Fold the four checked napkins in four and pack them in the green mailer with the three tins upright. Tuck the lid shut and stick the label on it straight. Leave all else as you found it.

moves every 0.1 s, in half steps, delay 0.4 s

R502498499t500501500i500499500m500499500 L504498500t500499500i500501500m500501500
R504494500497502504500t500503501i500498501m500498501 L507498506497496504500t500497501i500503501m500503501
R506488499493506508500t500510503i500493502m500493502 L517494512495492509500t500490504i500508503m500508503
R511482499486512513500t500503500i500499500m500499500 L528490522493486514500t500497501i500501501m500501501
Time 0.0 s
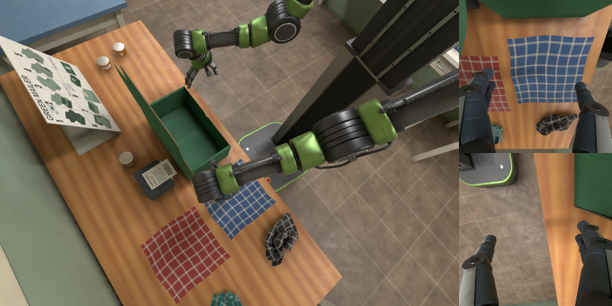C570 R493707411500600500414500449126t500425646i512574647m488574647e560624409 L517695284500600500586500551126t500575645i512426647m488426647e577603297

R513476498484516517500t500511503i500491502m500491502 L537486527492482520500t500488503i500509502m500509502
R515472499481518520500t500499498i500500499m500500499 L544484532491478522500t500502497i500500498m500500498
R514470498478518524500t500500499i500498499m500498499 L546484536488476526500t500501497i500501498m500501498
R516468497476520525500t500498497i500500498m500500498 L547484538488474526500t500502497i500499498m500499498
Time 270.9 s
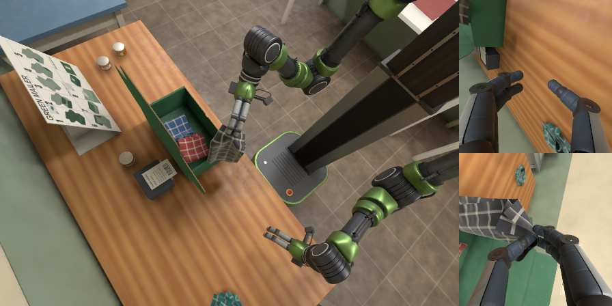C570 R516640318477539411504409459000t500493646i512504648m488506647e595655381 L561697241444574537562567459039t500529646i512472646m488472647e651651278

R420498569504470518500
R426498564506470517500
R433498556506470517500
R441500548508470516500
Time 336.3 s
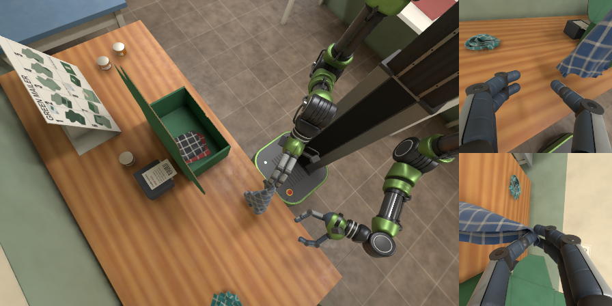C570 R553653282459534415485406470000t500494646i512506647m488504648e613657388 L588695248412547491488496599049t500534646i512468646m488468647e684656309

R489470505500478500500 L498498547498516519500i500499500m500499500
R492474506500480500500 L498498543497514517500
R492476506500482500500 L498500538499512516500t500501500i500499500m500499500
R494480505498484501500 L500500533498510514500
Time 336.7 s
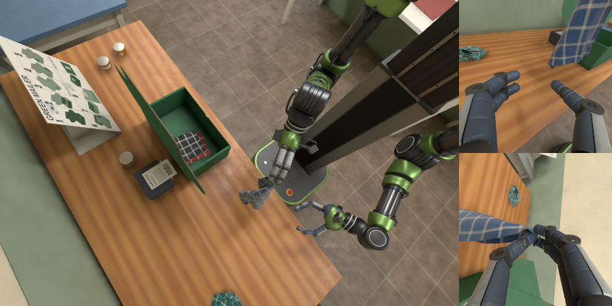C570 R550645283471535411489406467000t500494646i512506647m488504648e608657383 L587695258406534499498497600050t500534646i512467646m488467647e686655311

R495484504499488503500 L501500526499508512500
R498490505500492500500 L501498517
hold
R501498502500498500500
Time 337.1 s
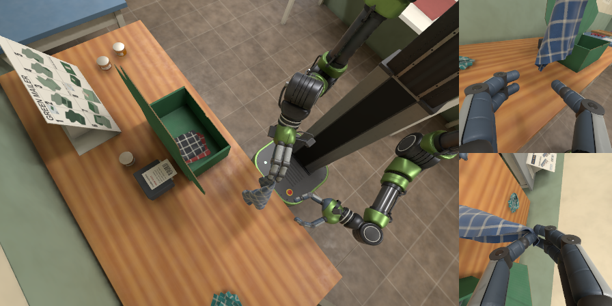C570 R548641283482535408493406466000t500494646i512506647m488504648e604656379 L587694265403525506506499600052t500535646i512466646m488466647e687655311

hold
hold
R503498501
hold
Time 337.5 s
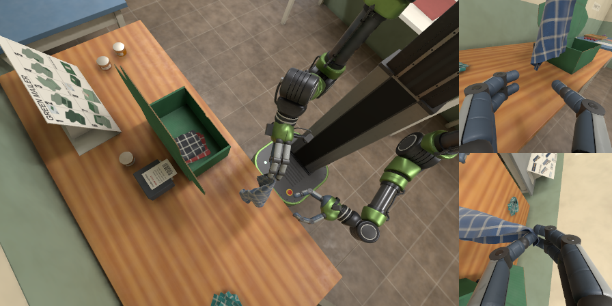C570 R548639284486535407494406466000t500494646i512506647m488504648e603656378 L587694267403521509509500600052t500535646i512466646m488466647e687655312

hold
R503498501 L503500501
hold
R503498501
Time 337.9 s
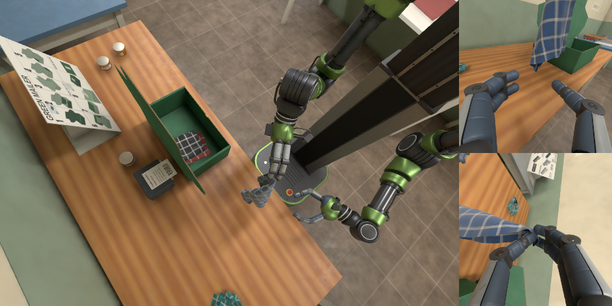C570 R548639284486535407495406466000t500494646i512506647m488504648e603656378 L587694267403521509509500600052t500535646i512466646m488466647e687655312

hold
hold
hold
hold
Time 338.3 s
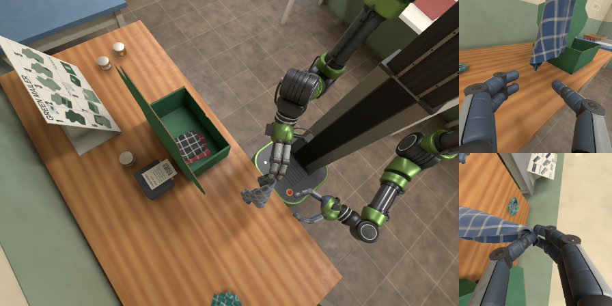C570 R548639284486535407495406466000t500494646i512506647m488504648e603656378 L587694267403521509509500600052t500535646i512466646m488466647e687655312

hold
hold
hold
hold
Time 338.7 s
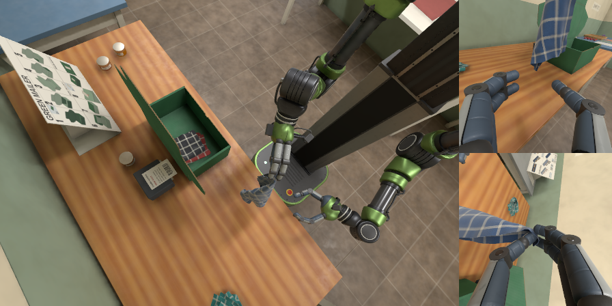C570 R548639284486535407495406466000t500494646i512506647m488504648e603656378 L587694267403521509509500600052t500535646i512466646m488466647e687655312

hold
hold
hold
hold
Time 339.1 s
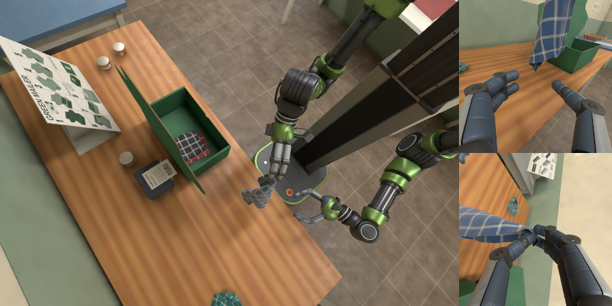C570 R548639284486535407495406466000t500494646i512506647m488504648e603656378 L587694267403521509509500600052t500535646i512466646m488466647e687655312

hold
hold
hold
hold
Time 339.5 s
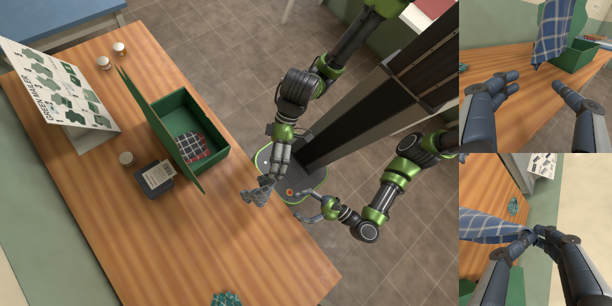C570 R548639284486535407495406466000t500494646i512506647m488504648e603656378 L587694267403521509509500600052t500535646i512466646m488466647e687655312

hold
hold
hold
hold
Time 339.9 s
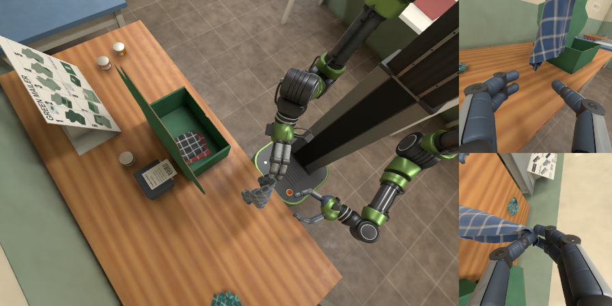C570 R548639284486535407495406466000t500494646i512506647m488504648e603656378 L587694267403521509509500600052t500535646i512466646m488466647e687655312

hold
hold
hold
hold
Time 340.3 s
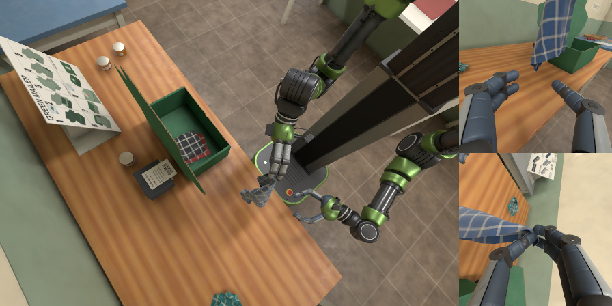C570 R548639284486535407495406466000t500494646i512506647m488504648e603656378 L587694267403521509509500600052t500535646i512466646m488466647e687655312

hold
hold
hold
hold
hold
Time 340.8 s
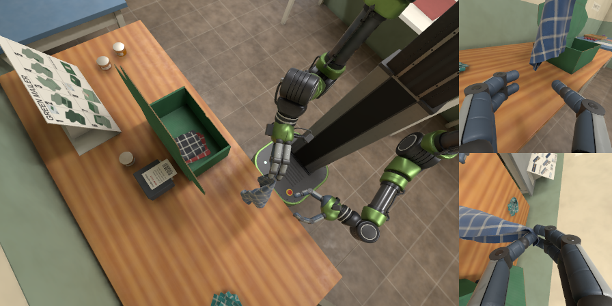C570 R548639284486535407495406466000t500494646i512506647m488504648e603656378 L587694267403521509509500600052t500535646i512466646m488466647e687655312

R503498501500508500500
R502498499498518501500 L498498501500498500500t500499500i500501500m500501500
R501500497498528501500 L499498503500496500500
R498500496496532502500 L497496504
R498500496496536502500 L499496503498496501500
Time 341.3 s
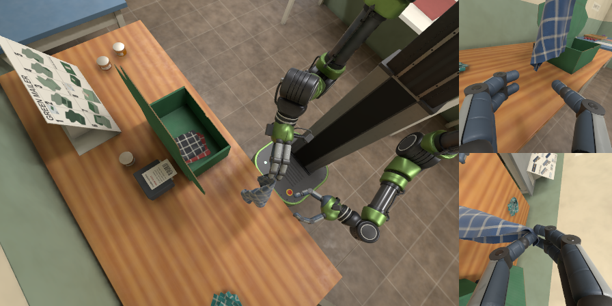C570 R548639284485535407495406466000t500494646i512506647m488504648e603656378 L587694267403521509509500600052t500535646i512466646m488466647e687655312

R498500496496540502500 L497496504498494501500t500499500
R497500495496542502500 L497498504500494500500i500501500m500501500
R497500495496544502500 L497498504500494500500
R497500493495546504500 L497496504500494500500t500496499i500503500m500503500
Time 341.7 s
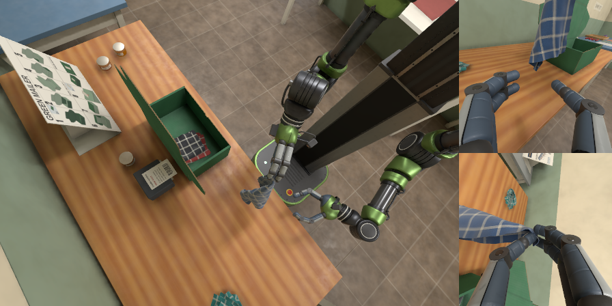C570 R547640283470533411489406468000t500494646i512506647m488504648e606656380 L586694267403521507507500600051t500535646i512467646m488467647e688655312

R497500493495548504500 L496496506500494500500t500499500i500500501m500501500
R498498492495548504500 L496496506500494500500t500496500i500503500m500503500
R498498492496548502500 L496496506500494500500t500499500i500501500m500501500
R497500493496546502500 L495496504500494500500t500501500
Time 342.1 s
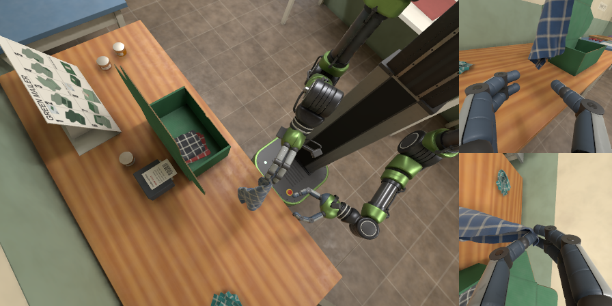C570 R546640282448531421483405474000t500494647i512506647m488503648e608657381 L586694268402521504504500600049t500533645i512468646m488468647e689655313

R497500493496546502500 L495496504500494500500t500501500
R497500493496544502500 L494496505500494500500
R497500493495544503500 L493496508500494500500
R497498493494542501500 L491496509501494502500
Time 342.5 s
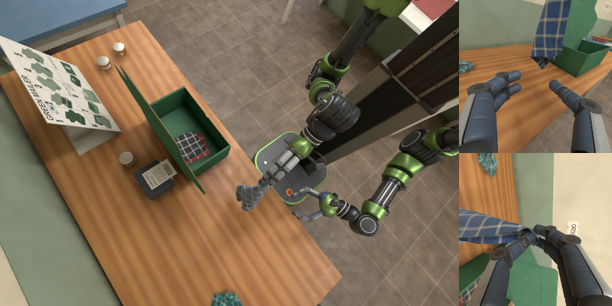C570 R545640281428529437478404481000t500494647i512506647m488503648e608656378 L585693268402521500500500600045t500531645i512469647m488469647e691654314

R497500493491542500500 L488496512501494502500t500499500i500501500m500501500
R497500493490542498500 L485496511498494501500
R497502493490542498500 L484494512498492501500
R497502493490542498500 L482494513500492500500
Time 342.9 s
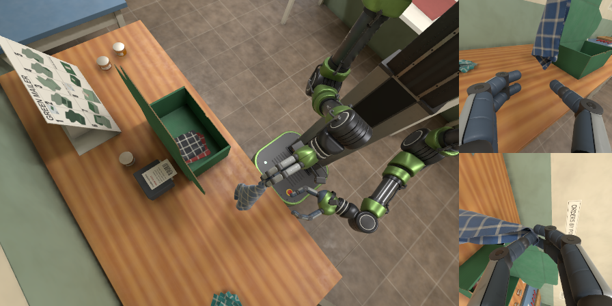C570 R543640280414526457476404489000t500494647i512506647m488503648e607655371 L583693269402521497497500600046t500532645i512469647m488469647e692654315

R494500492490542498500 L483494515500492500500
R494500492489544496500 L481496516500494500500
R494502492489544496500 L481496516500494500500i500501500
R494502492490542498500 L479496517500494500500t500499500m500501500
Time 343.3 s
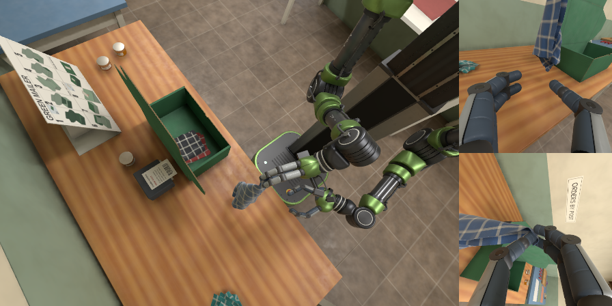C570 R542640279406526478474404501000t500494646i512506647m488503648e606654363 L581692271402521493493500600044t500531645i512470647m488470647e694653315

R494502492490540498500 L481496516500494500500
R492500493490540498500 L481494516500494500500t500496499i500503499m500503499
R493500494490538498500 L481494516500494500500t500499500i500501500m500501500
R493502494492536497500 L483496515500494500500
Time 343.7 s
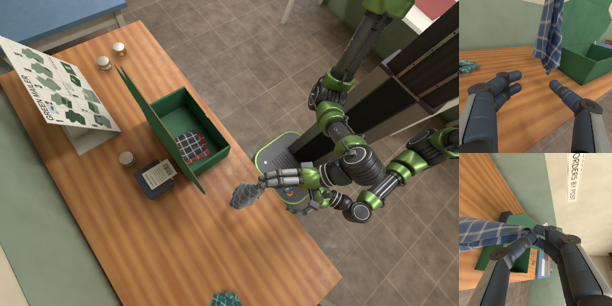C570 R541641277404527500474404513000t500494646i512506647m488503648e605651354 L577692273403521489489500599044t500531645i512470647m488470647e697653314

R494502496492532497500 L484496512500494500500
R496502495492530497500 L485496511
R496500497493528499500 L485496511498496501500t500499500i500501500m500501500
R496500497493522499500 L487498510498496501500
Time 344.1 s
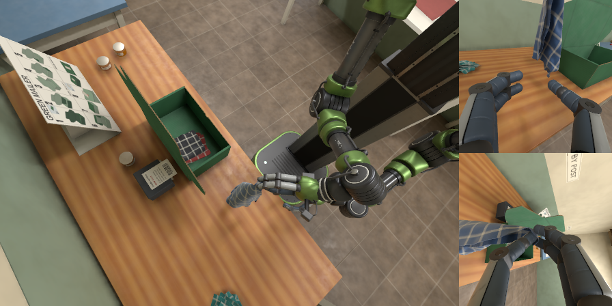C570 R540641276406528520477406524000t500494646i512506647m488503648e603647345 L574691275403521485485500599041t500529645i512472646m488472646e698653312

R497500499496518500500 L491498509
R498498501497512499500 L494498507500498500500
hold
hold
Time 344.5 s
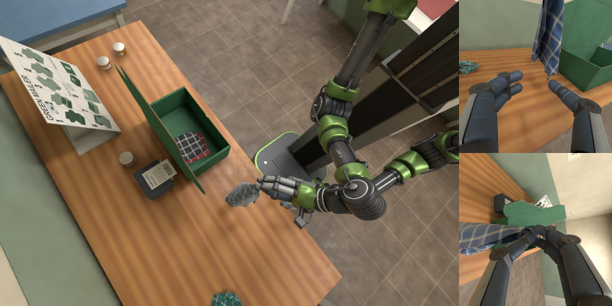C570 R539642276411530534481407531000t500494646i512506647m488503648e601644339 L571691276404521483482500598040t500529645i512472647m488472647e699653311

R501498502
hold
hold
hold
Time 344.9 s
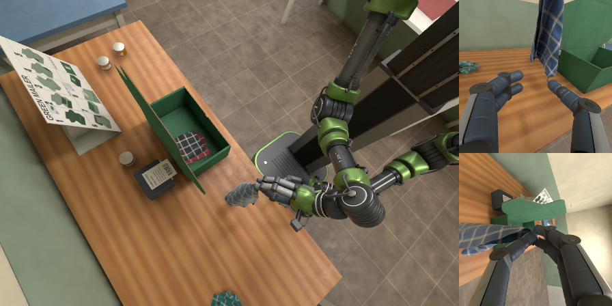C570 R539642275413531539482407533000t500494646i512506647m488503648e601642337 L570691277404521482481500598040t500529645i512472647m488472647e699653310

hold
R500500504
hold
hold
R499500503
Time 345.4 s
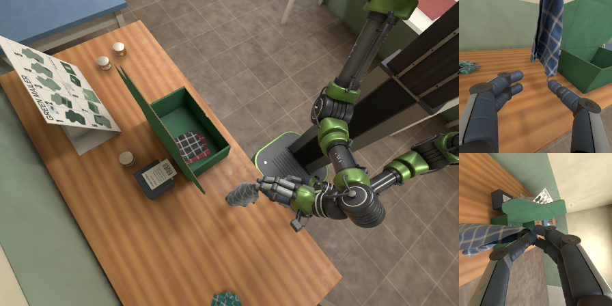C570 R539642275413531538482407533000t500494646i512506647m488503648e601642337 L570691277404521482481500598040t500529645i512472647m488472647e699653310

hold
hold
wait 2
L489498496
L476498487t500497499i500503499m500503499
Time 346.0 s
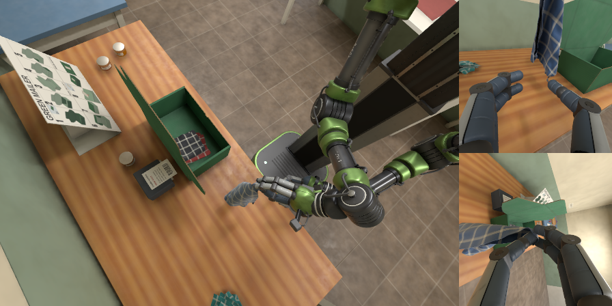C570 R538642275413531538482407533000t500494646i512506647m488503648e601643338 L570691277404521482481500598040t500529645i512472647m488472647e699653310

L461496479t500498500i500503500m500503500
L450496475t500498500i500502500m500502500
L445496473t500498501i500502501m500502501
L445496473t500498500i500501500m500501500
L449496476t500495499i500505499m500504499
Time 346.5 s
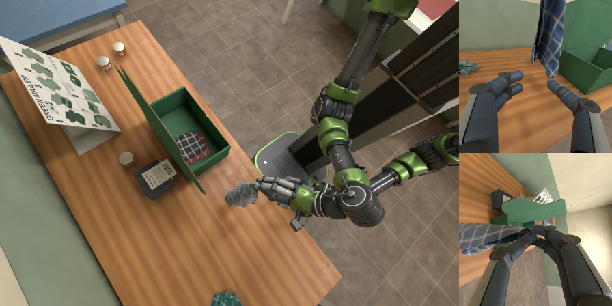C570 R538642276413531538482407533000t500494646i512506647m488503648e601642338 L567691275404521482481500598036t500527645i512474646m488474646e696654309

L453496480t500499500i500502500m500501500
R502498504 L460498486t500496499i500503499m500503499
L464498488t500500501i500500501m500500501
L467498491t500496499i500503499m500503499
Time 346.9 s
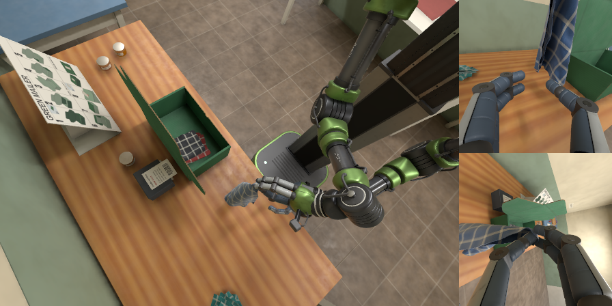C570 R538642275413531538482407533000t500494646i512506647m488503648e601642338 L558690270404521482482500598032t500525645i512476646m488476646e688656304

L469498495t500501501i500500501m500500501
L472498498
L475498499
L479500499i500499500
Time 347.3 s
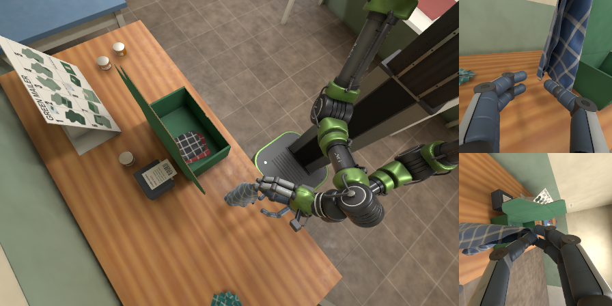C570 R538642276413531538482407533000t500494646i512506647m488503648e601643338 L552690267404521482482500598027t500522645i512478646m488477646e682657300

L485500501t500501500
L489498501
L495498503
hold
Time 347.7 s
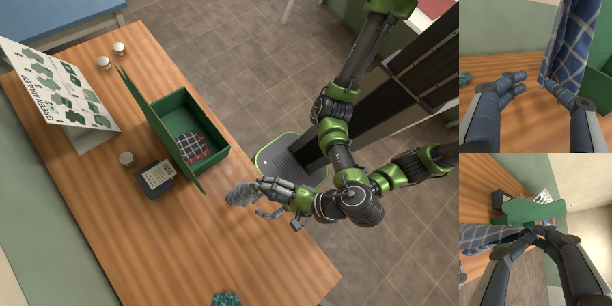C570 R538642276413531538482407533000t500494646i512506647m488503648e601643338 L547690267404521482481500598028t500523646i512478647m488477647e678657298

hold
hold
Lt500497499i500502499m500503499
L502498504t500494498i500505498m500505498
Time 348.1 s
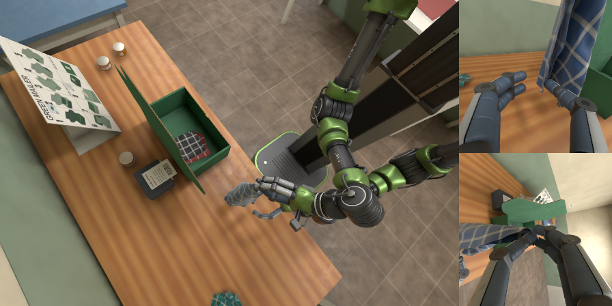C570 R538642276413531538482407533000t500494646i512506647m488503648e601643338 L546690267404521482481500598029t500524646i512477647m488477647e677657298

L500498504t500499500i500501500m500502500
L501498506t500497500i500502500m500503500
Lt500502501i500498501m500499501
L501498506t500497500i500502500m500502500
L499498507m500503500
Lt500496500i500504500m500505500
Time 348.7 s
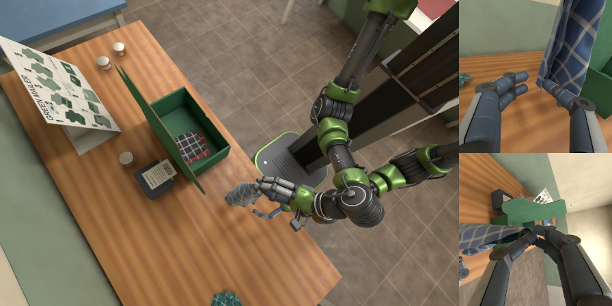C570 R538642276413531538482407533000t500494646i512506647m488503648e601643338 L546690267404521482481500598024t500521645i512480646m488480646e677657298

L499500507t500496500i500504500m500505500
Lt500496500i500504500m500505500
L501500506t500496500i500504500
L501498506t500496500i500504500m500504500
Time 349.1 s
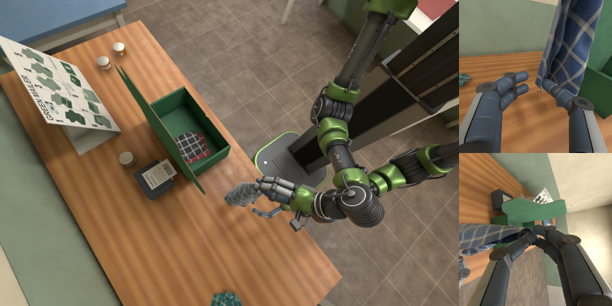C570 R538642276413531538482407533000t500494646i512506647m488503648e601643338 L546690268404521482481500598019t500518645i512481646m488483646e677657298

Li500504500
L501498506t500496500i500504500m500505500
Lt500496500i500504500m500505500
L501498506t500496500i500504500m500505500
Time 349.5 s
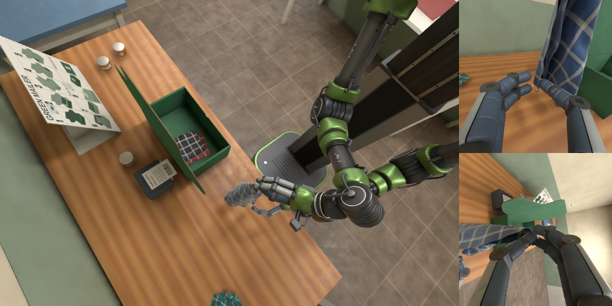C570 R538642276413531538482407533000t500494646i512506647m488503648e601643338 L545690268404521482481500598009t500513645i512486646m488488646e678657298

L500498504t500496500i500504500m500505500
Lt500496500i500504500m500505500
Lt500496500i500504500m500505500
Lt500495500i500505500m500505499
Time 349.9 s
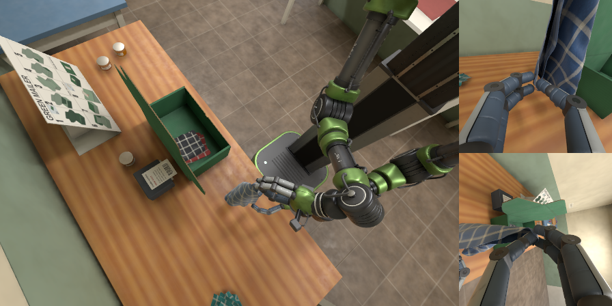C570 R538642276413531538482407533000t500494646i512506647m488503648e601643338 L545690269404521482481500598000t500509645i512490646m488493647e678657298

Lt500494500i500505500m500505499
Lt500498499i500505500
Lt500495498i500503499m500506498
Lt500491496i500506497m500510496
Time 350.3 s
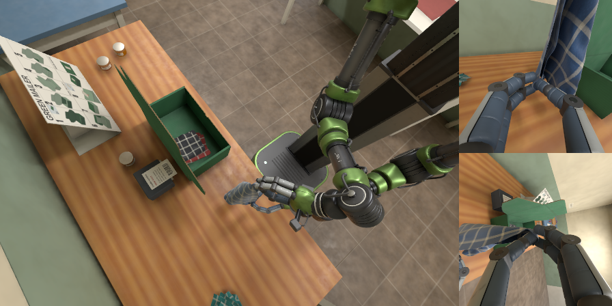C570 R538642276413531538482407533000t500494646i512506647m488503648e601643338 L545690269404521482481500598000t500507646i512494647m488495648e678657298

Lt500487494i500508496m500511495
Lt500487494m500512495
hold
hold
L506496495
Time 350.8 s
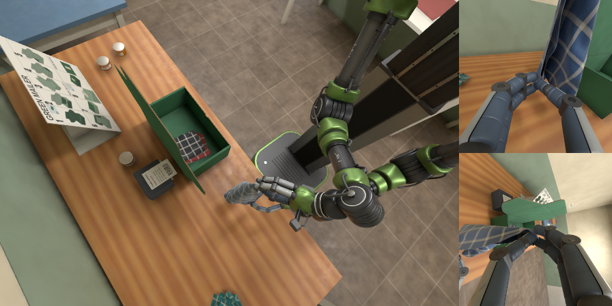C570 R538642276413531538482407533000t500494646i512506647m488503648e601643338 L545690269404521482481500598000t500507647i512495647m488495648e678657298

L513494485m500511495
L519490475
L525488468
L526488466
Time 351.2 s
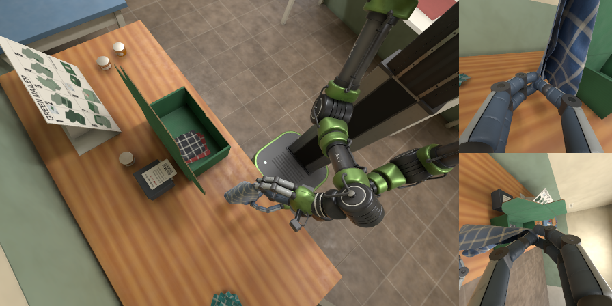C570 R538642276413531538482407533000t500494646i512506647m488503648e601643338 L545690269404521482482500598000t500506647i512496647m488496648e678657298

L526490466
L522490472
L518492476
L513494485
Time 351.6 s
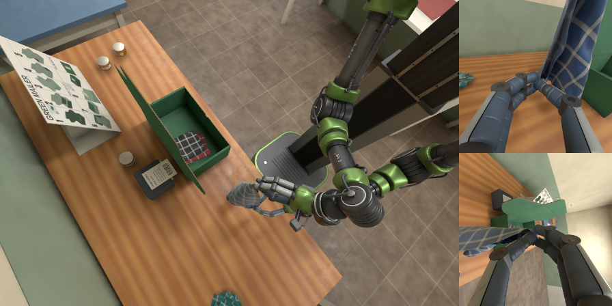C570 R538642276413531538482407533000t500494646i512506647m488503648e601643338 L549688264404521482482500598000t500506647i512496647m488496648e679657299

hold
hold
hold
hold
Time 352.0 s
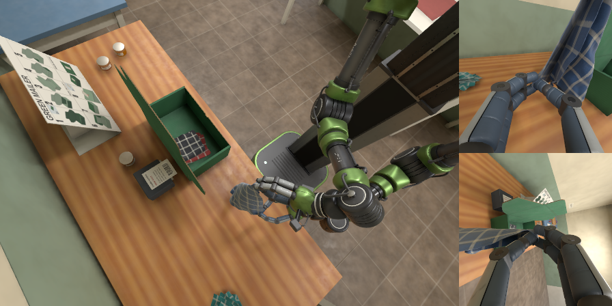C570 R538642275413531538482407533000t500494647i512506647m488503648e601643338 L552687259404521482482500598000t500506647i512496647m488496648e679657299

hold
hold
hold
hold
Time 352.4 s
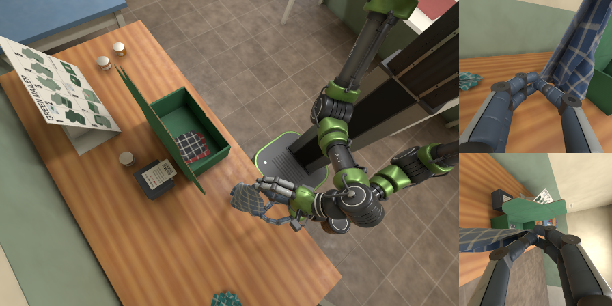C570 R538642275413531538482407533000t500494647i512506647m488503648e601643338 L552687259404521482482500598000t500506647i512496647m488496648e679657299

hold
hold
hold
R507496510496498500500 L500494500492506502500
